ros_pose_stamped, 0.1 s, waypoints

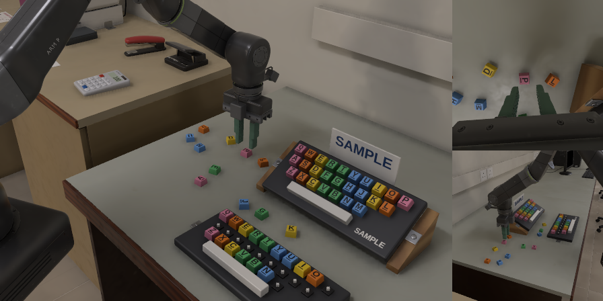R 586 -327 50, -1 0 -100, -31 -95 0, 30. Base. Camera -381 -640 654, 79 30 -53, 35 -94 0
pose: {position: {x: 0.5857, y: -0.3270, z: 0.0498}, orientation: {x: -0.988, y: 0.158, z: 0.003, w: 0.000}}
gripper: {position: 0.0302}
base: {forward: 0.0000, left: 0.0000, turn_left: 0.000}

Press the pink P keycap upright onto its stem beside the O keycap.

pose: {position: {x: 0.5977, y: -0.3249, z: 0.0418}, orientation: {x: -0.985, y: 0.172, z: 0.000, w: 0.002}}
base: {forward: -0.0004, left: -0.0001, turn_left: 0.000}
